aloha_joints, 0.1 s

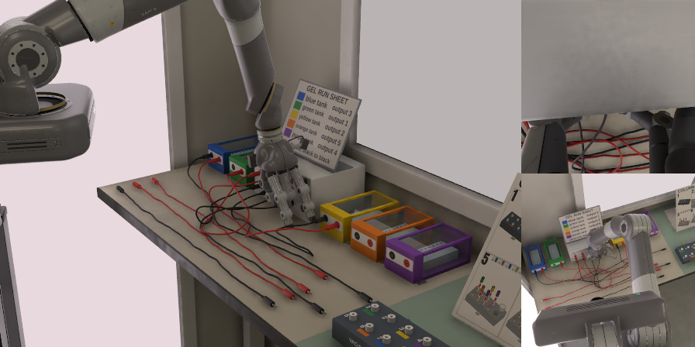R joints -10 64 23 95 131 -33 -28, 581 252 813, 12 -3 -99, 33 -94 7, 0, tips 0 -14 159, 30 97 175, 0 8 160, -30 97 175. Torso joints 889. Base. Camera 293 -1493 1590, 13 92 -36, 99 -14 -1
[-0.180, 1.111, 0.396, 1.666, 2.283, -0.583, -0.495, 0.00, 0.000, -0.014, 0.159, 0.030, 0.097, 0.175, 0.000, 0.008, 0.160, -0.030, 0.097, 0.175, 0.889, 0.000, 0.000, 0.000]

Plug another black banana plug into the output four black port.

[-0.183, 1.107, 0.391, 1.670, 2.280, -0.579, -0.488, 0.07, 0.000, -0.020, 0.158, 0.030, 0.124, 0.157, 0.000, 0.017, 0.160, -0.030, 0.123, 0.158, 0.889, 0.000, 0.000, 0.000]
